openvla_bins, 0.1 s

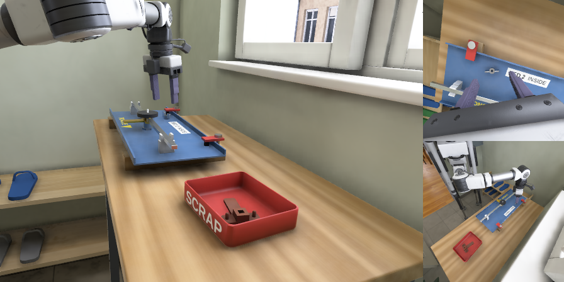R -137 -129 903, 3 92 39, 79 22 -57, 66. Camera 213, 5 -96 -29

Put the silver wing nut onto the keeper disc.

128 132 132 123 134 134 153
